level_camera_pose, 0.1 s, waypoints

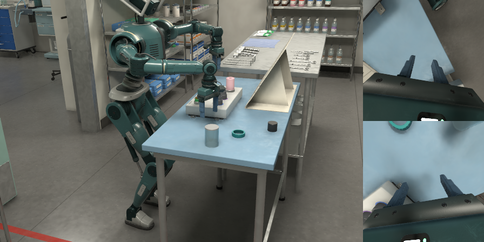R 108 647 1651, -1 100 0, -67 0 -74, 82. L 198 613 2327, 0 100 -1, -39 1 92, 43. Base. Camera 728, -1 38 92, 100 3 0
R527662663499600500433500426082 L550653832500600499461501592043 B500500500

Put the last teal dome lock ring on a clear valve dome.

R527666653500600500439500420082 L550653832500600499462501592043
